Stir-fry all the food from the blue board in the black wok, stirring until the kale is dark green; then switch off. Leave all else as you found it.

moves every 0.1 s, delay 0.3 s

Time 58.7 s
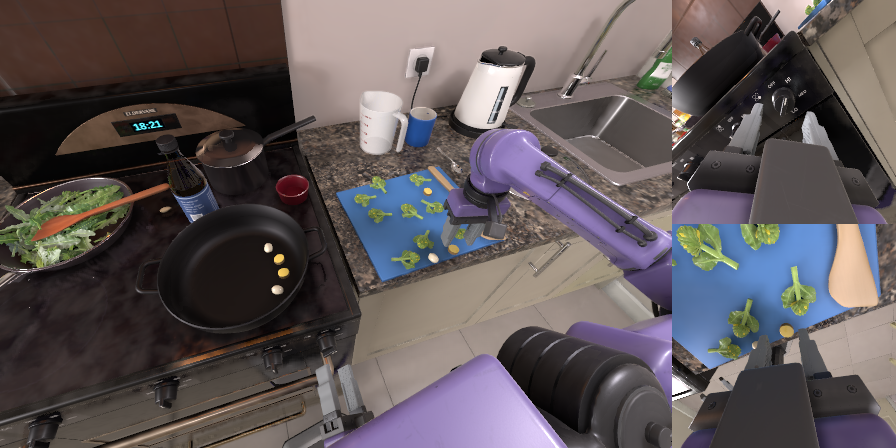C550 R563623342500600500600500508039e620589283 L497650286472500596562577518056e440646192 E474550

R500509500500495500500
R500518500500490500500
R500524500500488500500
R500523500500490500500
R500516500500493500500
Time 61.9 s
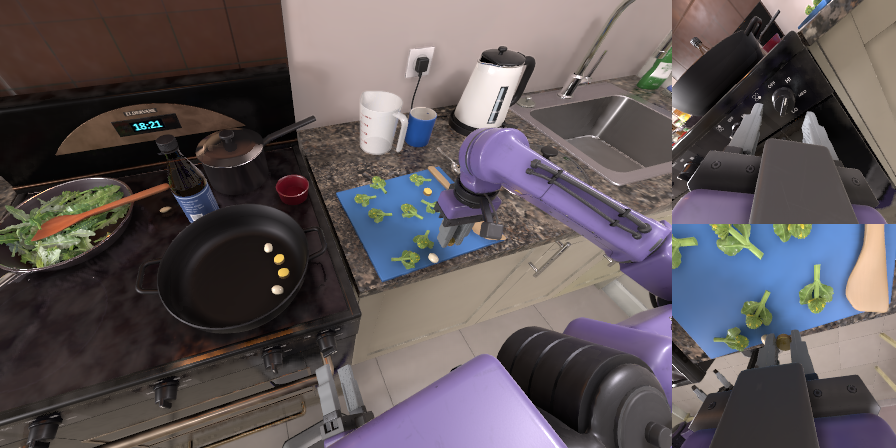C550 R555618340500600500598500519020e618582291 L497650286472500596562577518056e440646192 E474550

R423476484500501500500
R421484484
R420490484
R419496485
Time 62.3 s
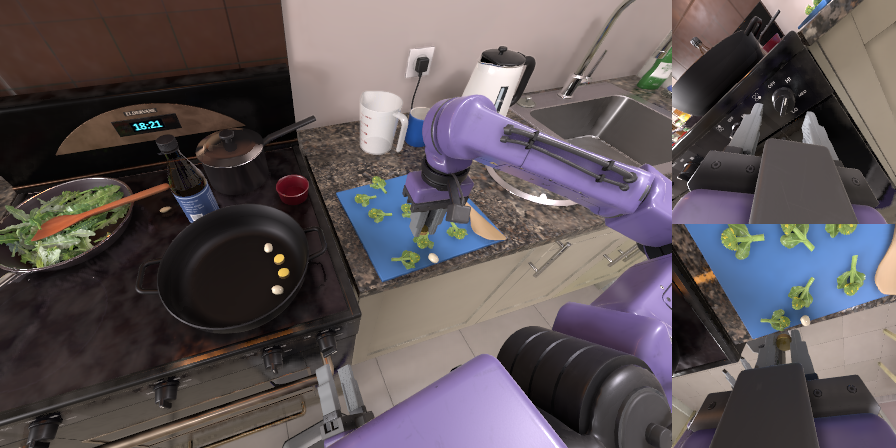C550 R535607336501600500598499519020e609566307 L497650286472500596562577518056e440646192 E474550

R418502485500501501500e431463536
R418508485e427471532
R419514485e425482529
R421520485
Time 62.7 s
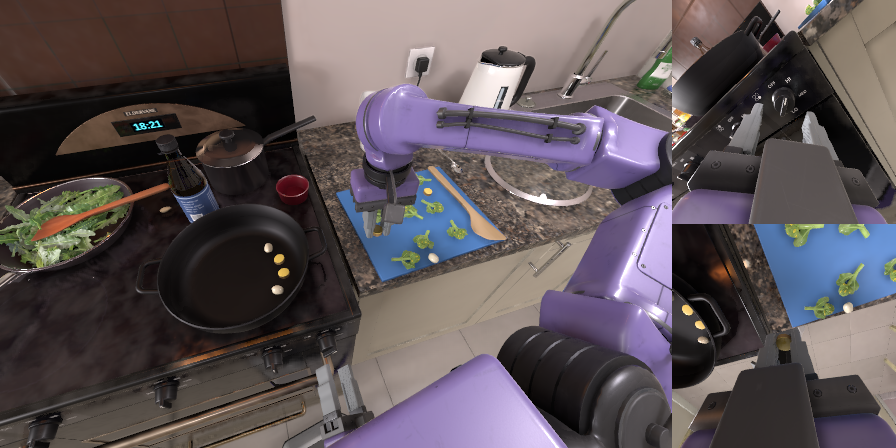C550 R511603332501600500598499519020e591551319 L497650286472500596562577518056e440646192 E474550

R422526486
R426534486500501502500e425504516
R430541488e429512513
R441546490e439519510
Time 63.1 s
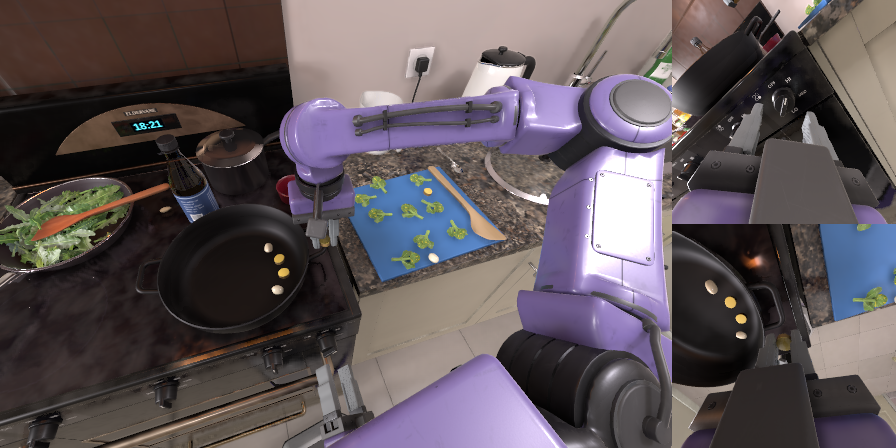C550 R487607327502600500598499518020e568545327 L497650286472500596562577518056e440646192 E474550

R453548492e449522507
R468544495e464522505
R480537497501500501511e477519504
R490526500
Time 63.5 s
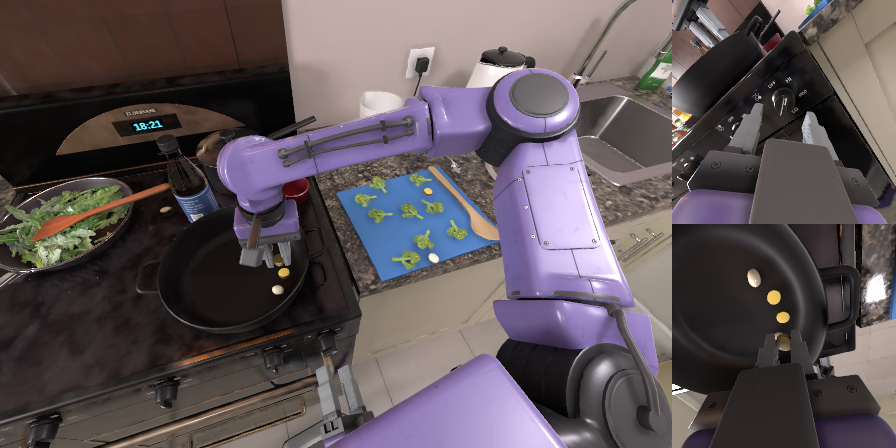C550 R467619323501600500599499517020e548549330 L497650286472500596562577518056e440646192 E474550

hold
hold
hold
hold
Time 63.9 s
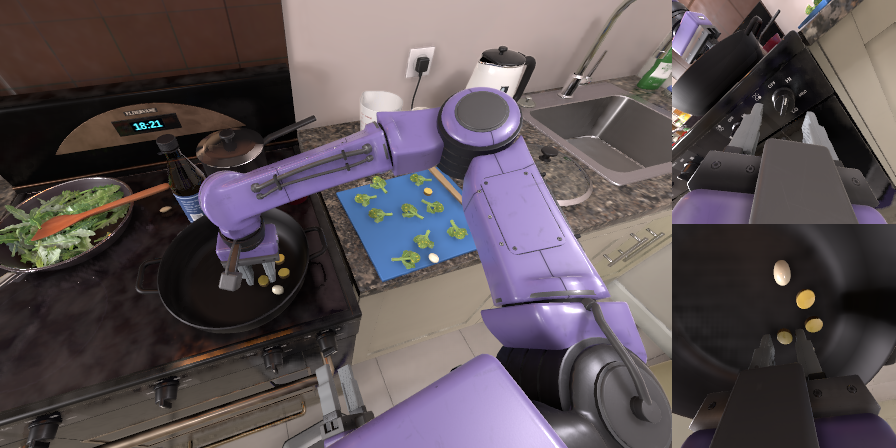C550 R461629322501600500599499517031e541554331 L497650286472500596562577518056e440646192 E474550

R500500500
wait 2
R502489500
R505478500
R512462502500501500500e517481496
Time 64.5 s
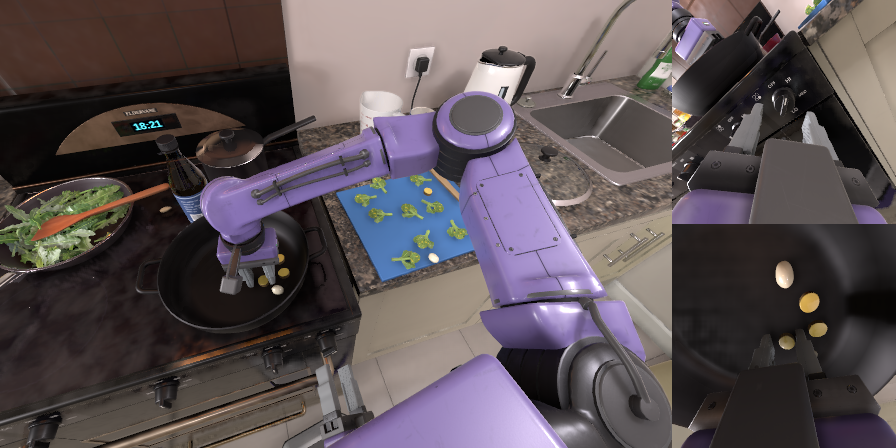C550 R461631322500600500599500517031e541554331 L497650286472500596562577518056e440646192 E474550

R521453503500501500506e527479495
R534450505
R546453506
R558462508e562487490
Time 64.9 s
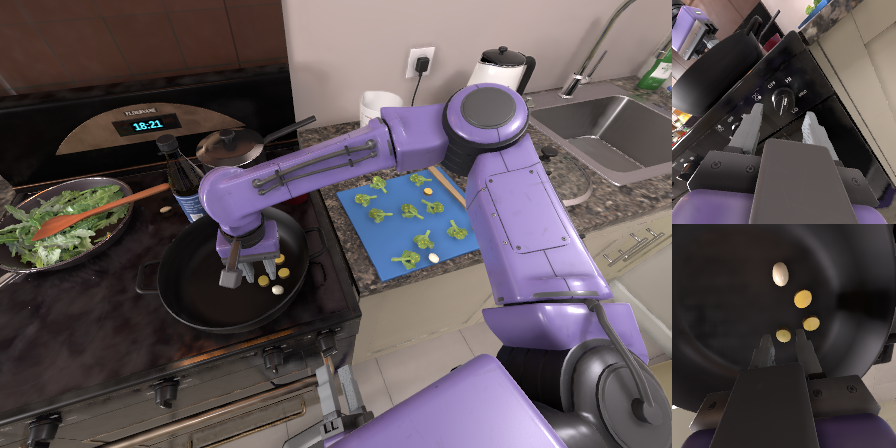C550 R463622322500600500599500516033e545550330 L497650286472500596562577518056e440646192 E474550

R565472509e568496489
R571483509499501500500e572506487
R573492510e573512483
R574499510e572521480
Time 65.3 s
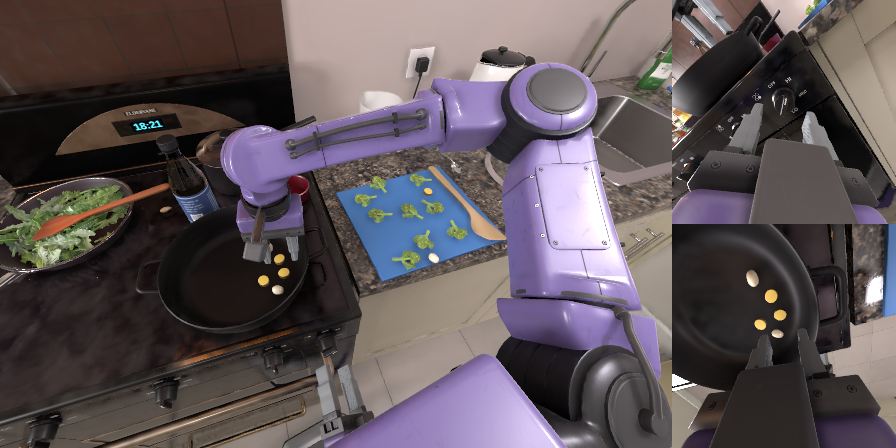C550 R478609325499600501599500516037e562545328 L497650286472500596562577518056e440646192 E474550

R574505510
R574509509
R573513510500501499500
R572517509
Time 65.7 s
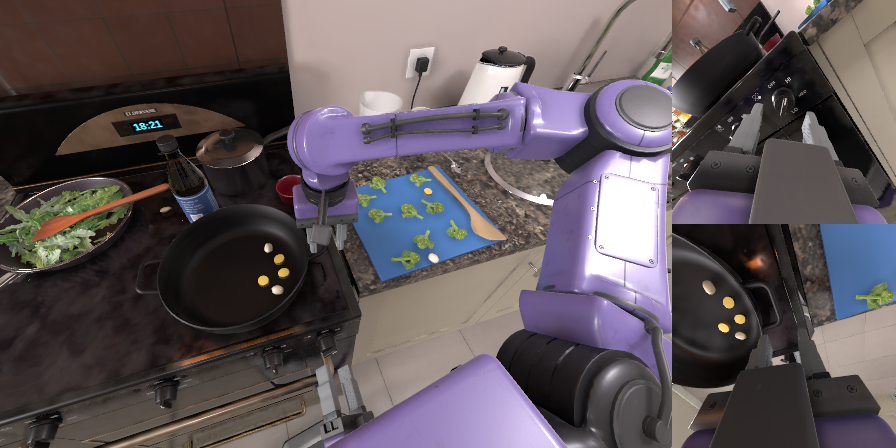C550 R500608328499600500599501515037e584550323 L497650286472500596562577518056e440646192 E474550

R571519509
R571522509
R570524509
R566526508
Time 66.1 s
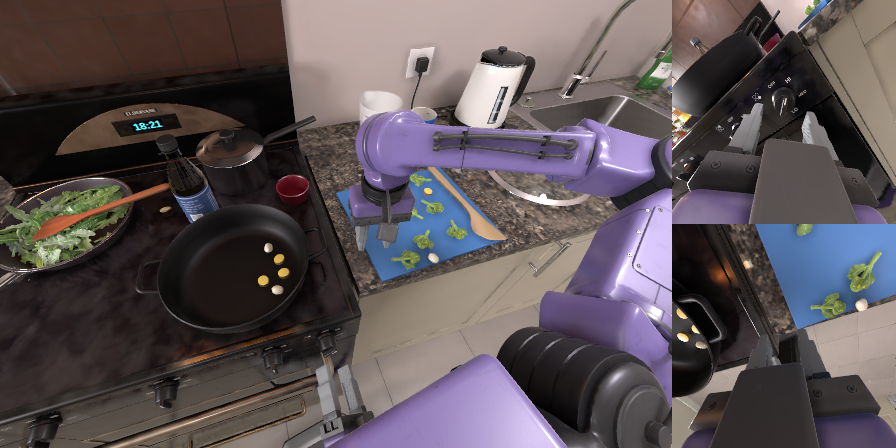C550 R521612331499600500599501514037e603561312 L497650286472500596562577518056e440646192 E474550

R560525508500501499500
R550523506
R539519505
R525514503
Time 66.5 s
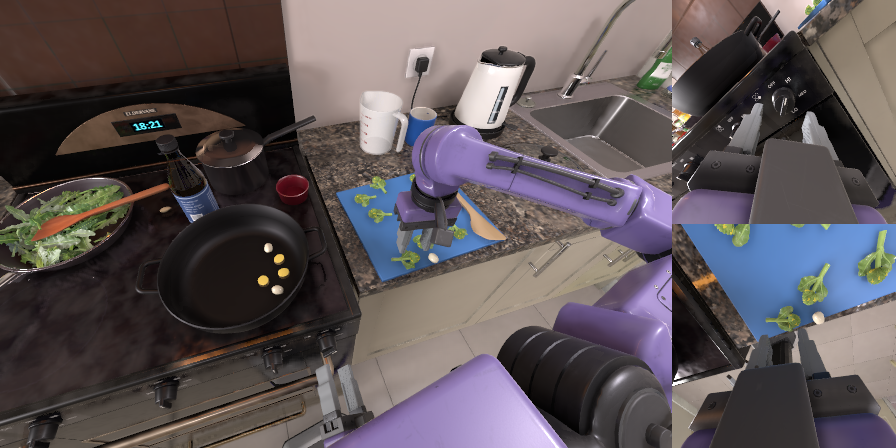C550 R541619334499600500599501514037e616577297 L497650286472500596562577518056e440646192 E474550

hold
hold
hold
hold
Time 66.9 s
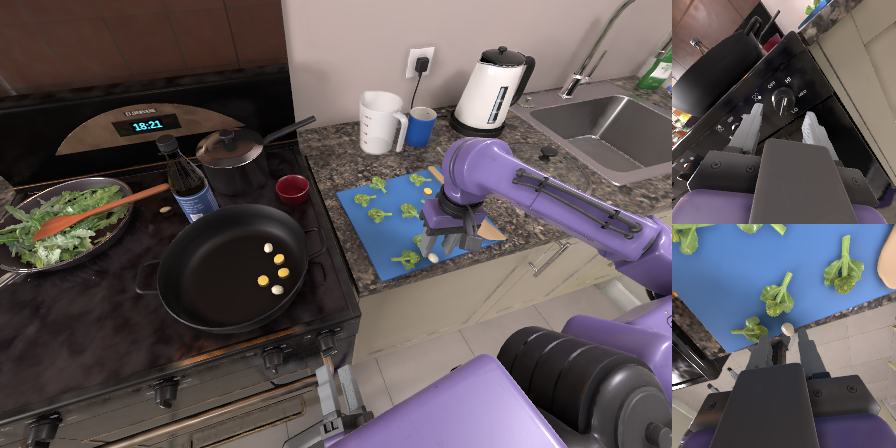C550 R551623335499600500599501513037e619585289 L497650286472500596562577518056e440646192 E474550

hold
R500509501500501500500
R500517501500502500500
R500523501
R500523500500502500500
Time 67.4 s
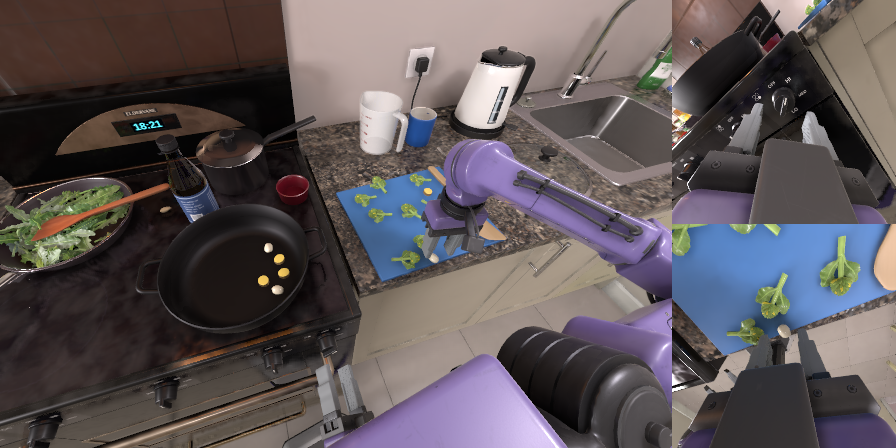C550 R551624335500600500599500513037e619585288 L497650286472500596562577518056e440646192 E474550

R500517500
hold
hold
R500501500500500500497
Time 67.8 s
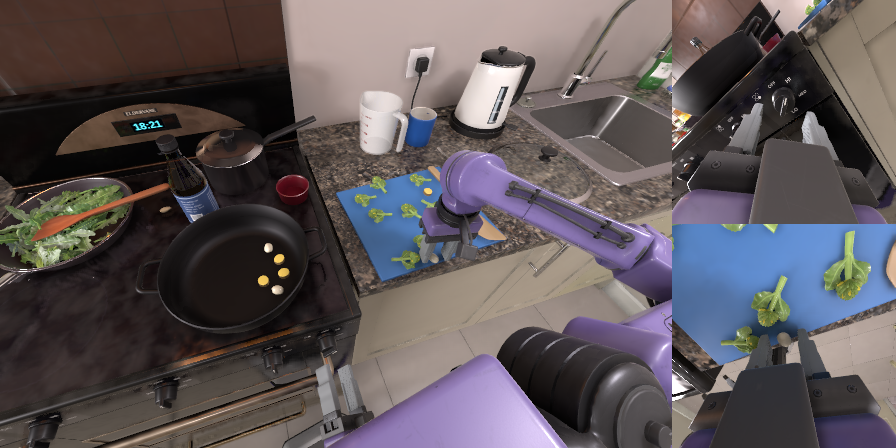C550 R551631335500600500599500511037e619586287 L497650286472500596562577518056e440646192 E474550

R500500500500500500496
hold
R500500500500500500497
hold
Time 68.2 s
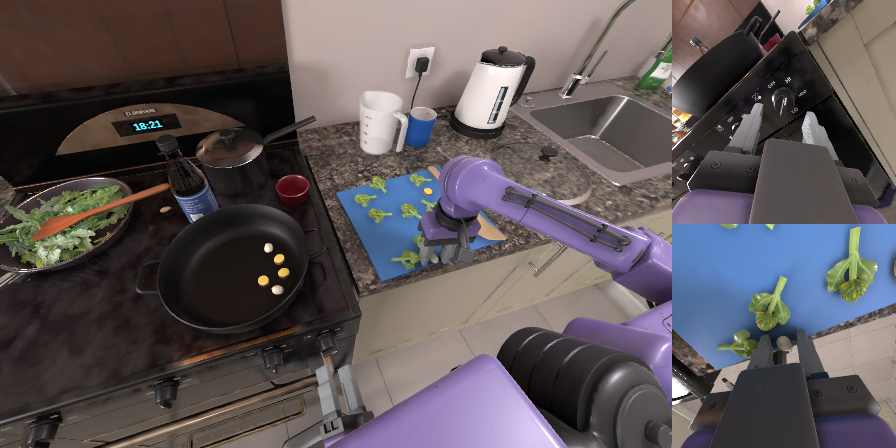C550 R551632336500600500599500511033e619586287 L497650286472500596562577518056e440646192 E474550

R500500500500500500497
hold
R500500500500500500497
hold
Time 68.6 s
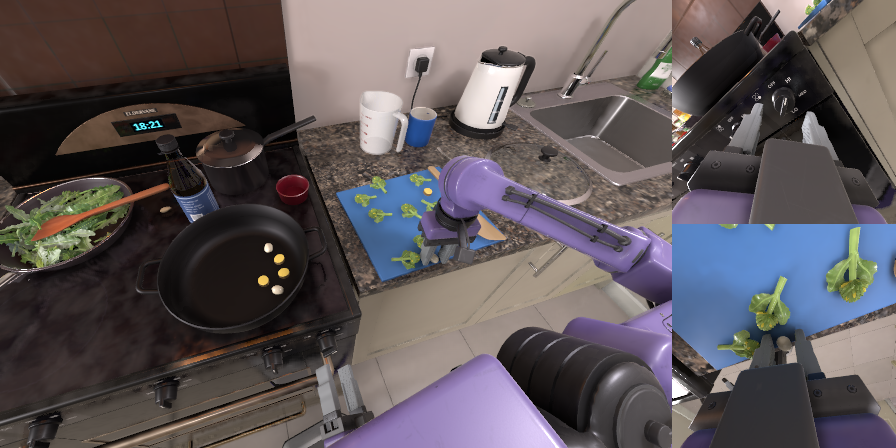C550 R551632336500600500599500511027e619586287 L497650286472500596562577518056e440646192 E474550

R500500500500500500497
hold
R500500499500500500497
hold
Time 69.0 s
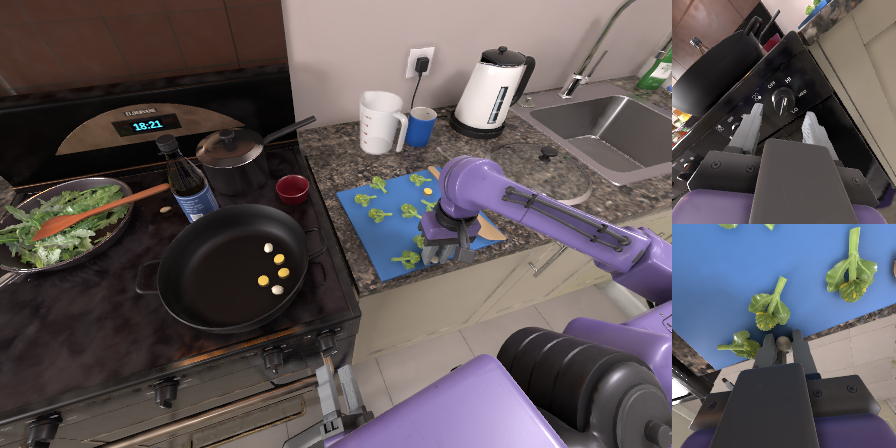C550 R551632336500600500599500511021e619586287 L497650286472500596562577518056e440646192 E474550

R500500499500500500497
hold
hold
hold
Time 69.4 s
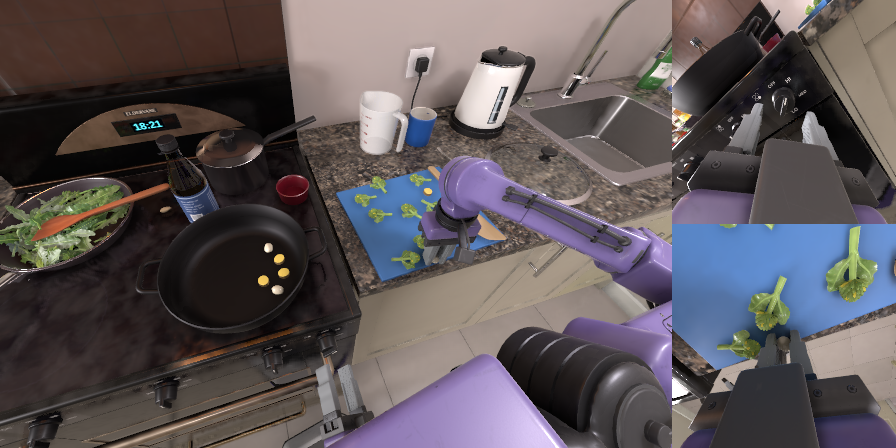C550 R551632335500600500599500511017e619586287 L497650286472500596562577518056e440646192 E474550

hold
R496490499
R491479498
R482465495
R473455493
R463451489500499500500
R454451486
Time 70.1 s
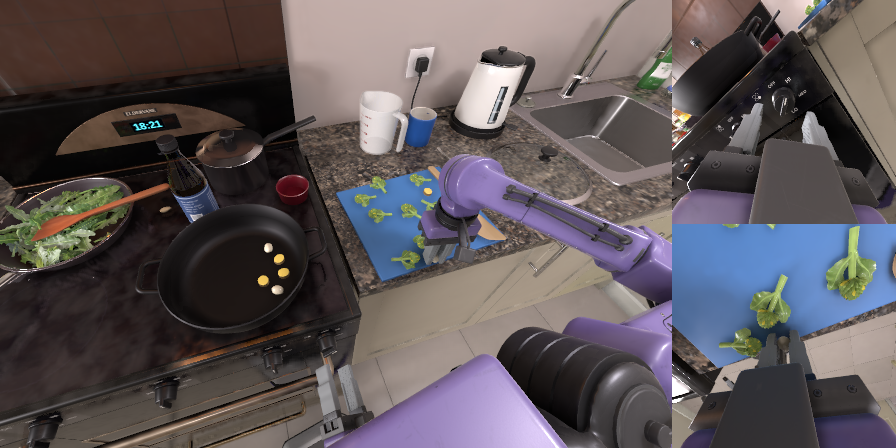C550 R550629335500600500599500511017e619584289 L497650286472500596562577518056e440646192 E474550

R447456484500498500500
R441462482
R437470481
R434477480500499500500e452448542
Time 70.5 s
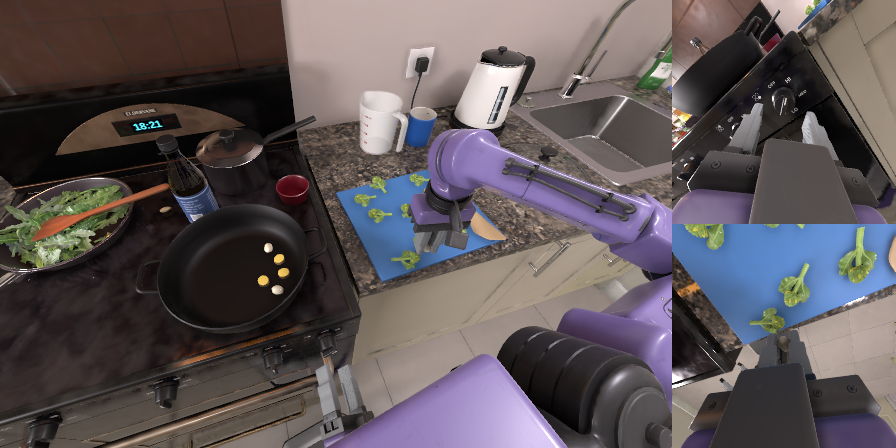C550 R539615332500600500599500512017e614574300 L497650286472500596562577518056e440646192 E474550

R431484480e446452540
R430490479499499500500e440457537
R429496479499499501500e436462533
R429502479e432468529
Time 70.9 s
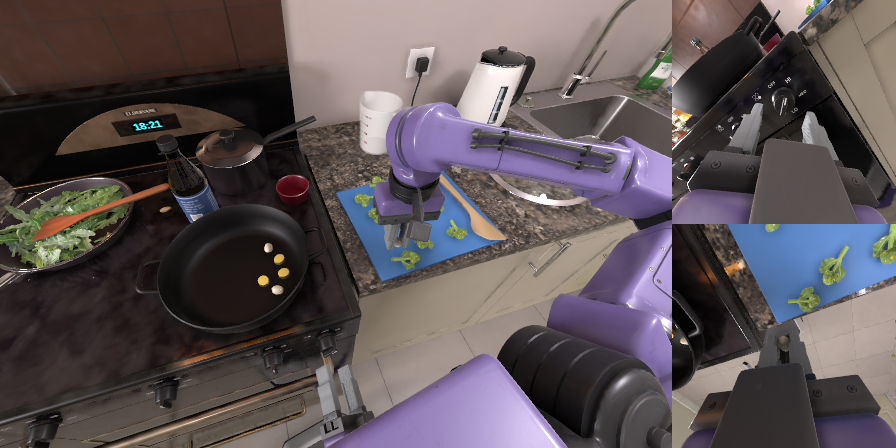C550 R521605327501600501599499513017e601557313 L497650286472500596562577518056e440646192 E474550

R429508479500498501500e430475526
R430514479e428482522
R431520480e428490519
R433526481e428497515
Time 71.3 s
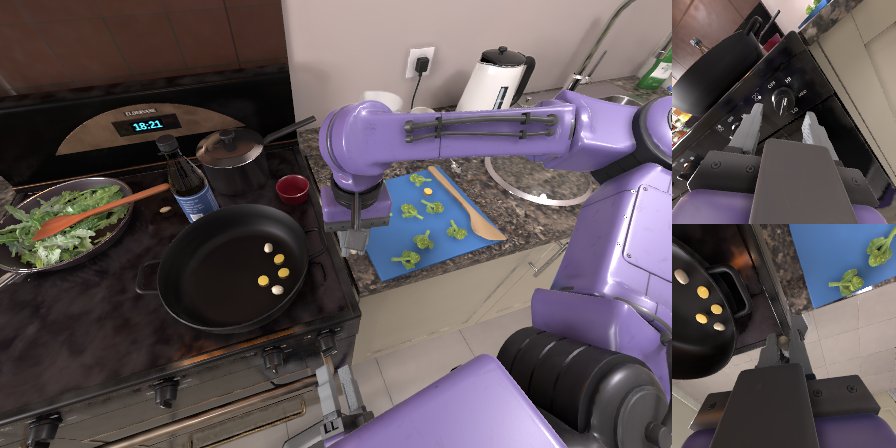C550 R500604321501600500599499514017e581546323 L497650286472500596562577518056e440646192 E474550

R436533482500499502500e431505513
R441540483500498502500e434512510
R450546486e443518508
R460549489e452523507
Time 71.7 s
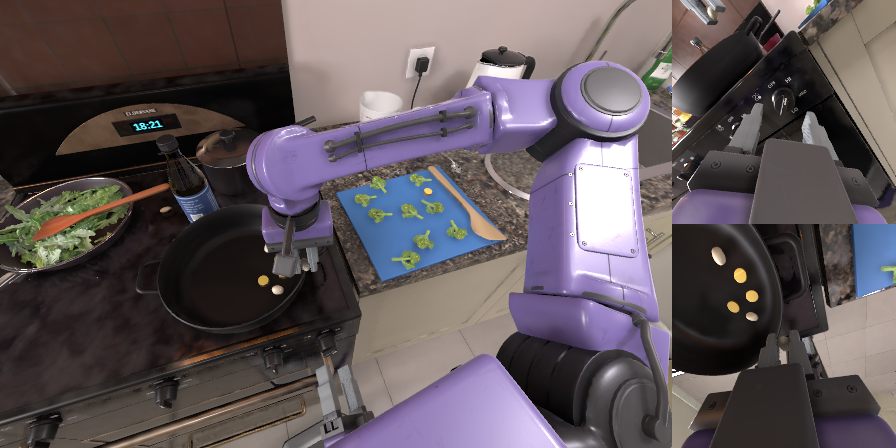C550 R480609315501600500599499515017e559544328 L497650286472500596562577518056e440646192 E474550

R472545492500499501500e465521505
R482538495500499501511e477521505
R490526498e487514503
hold
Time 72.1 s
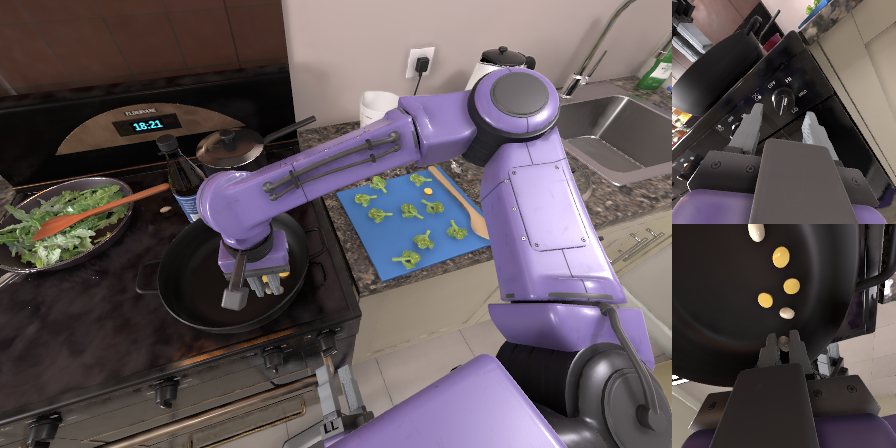C550 R466622310501600500599499517017e544549330 L497650286472500596562577518056e440646192 E474550

hold
hold
hold
hold
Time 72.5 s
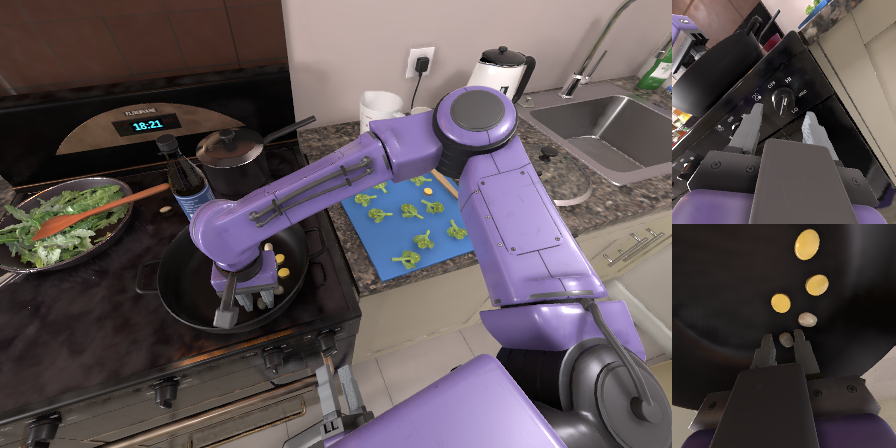C550 R462630309500600500598500517028e540552331 L497650286472500596562577518056e440646192 E474550

R502490502
R505479504
R512464510e520484497
R521456516500499500511e531481496
R533454526e544485497
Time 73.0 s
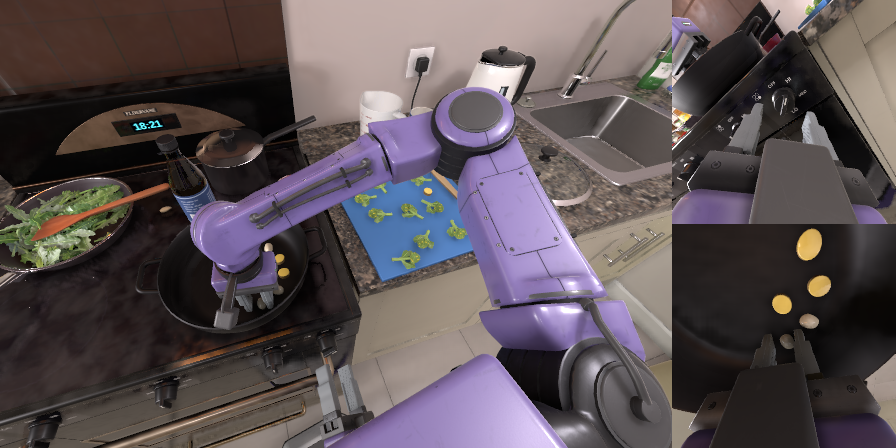C550 R462629309500600500598500517028e541551330 L497650286472500596562577518056e440646192 E474550

R543457535e554489496
R552465542500499500500e561497495
R557474546e564504493
R561483548500498499500e564512492
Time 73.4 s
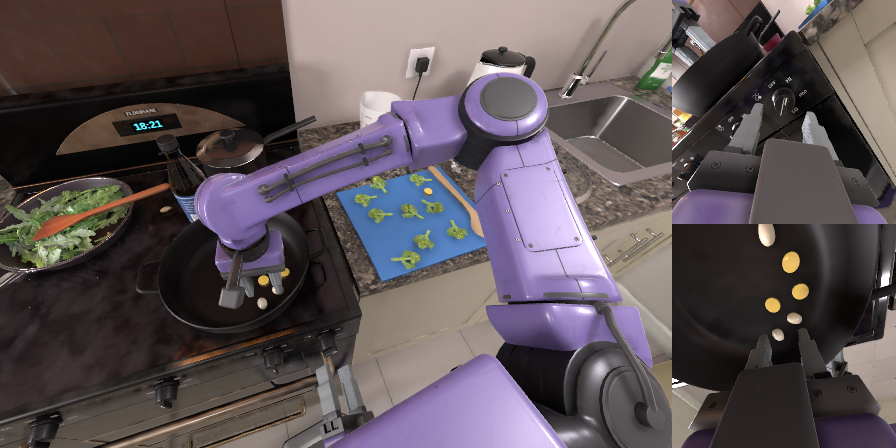C550 R468617315500600500598500518039e552547330 L497650286472500596562577518056e440646192 E474550

R562490550
R563496551
R563501551500499499500
R563505551e549524485
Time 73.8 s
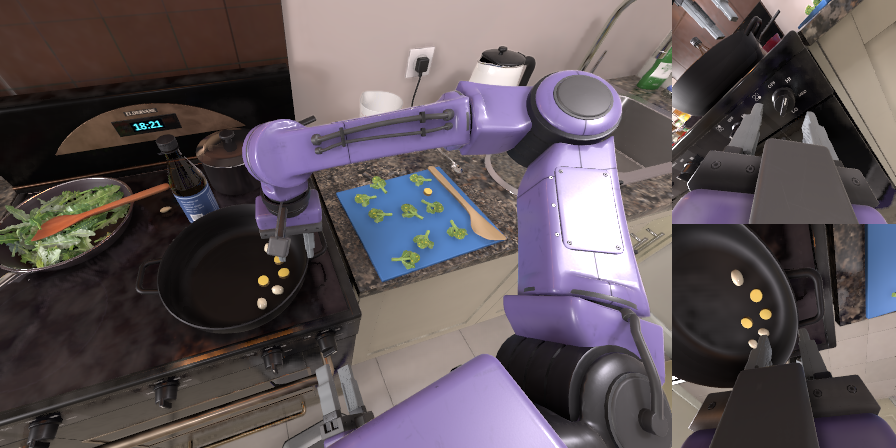C550 R485609328499600500598501519039e571549327 L497650286472500596562577518056e440646192 E474550

R563507551500499500500
R564510551
R564512551500499499500
R563514551500499499500
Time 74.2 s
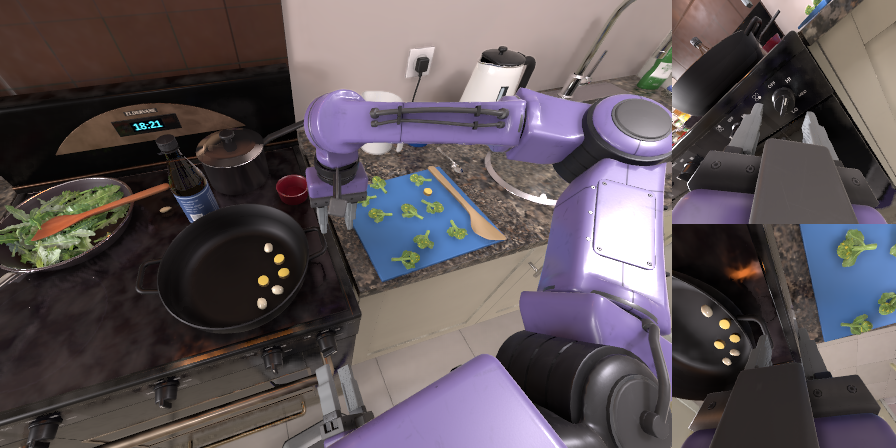C550 R503609343499600500598501520039e587555323 L497650286472500596562577518056e440646192 E474550

R563516551501498499500
R563517551e521520487
R563518550
R563519550
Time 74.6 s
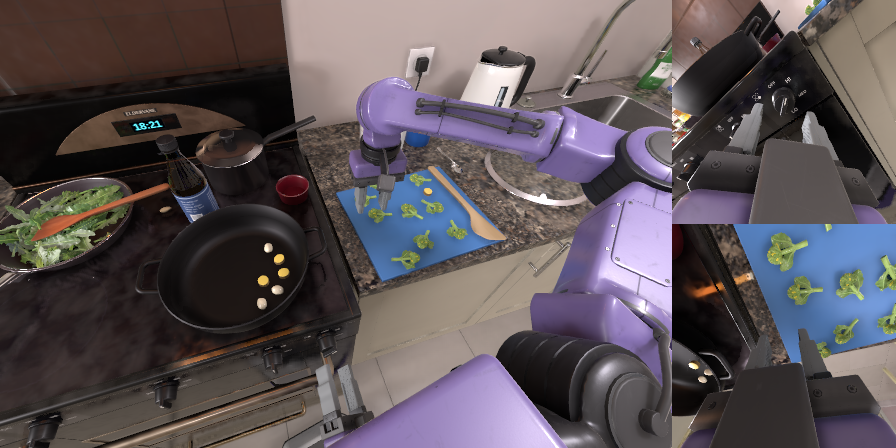C550 R521612358499600499598501521039e596561318 L497650286472500596562577518056e440646192 E474550

R561520549500499499500
R557519546
R552518542
R543515534501499499500
